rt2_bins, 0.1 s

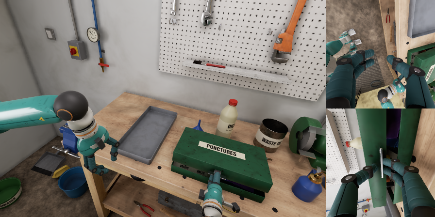R 558 -191 89, 97 -6 -24, -24 1 -97, 8, tips 0 -13 145, 12 12 147, -12 12 147. L 394 162 210, 16 -18 -97, 93 -31 20, 26, tips 0 22 145, 12 -21 147, -12 -21 146. Base. Camera 96 -93 665, 80 22 -55, 30 -95 5

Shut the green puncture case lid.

0 127 128 126 128 128 128 242 128 128 128 128 128 128 128 128 128 128 128 128 128 128 128 202 128 128 128 128 128 128 128 128 128 128 128 128
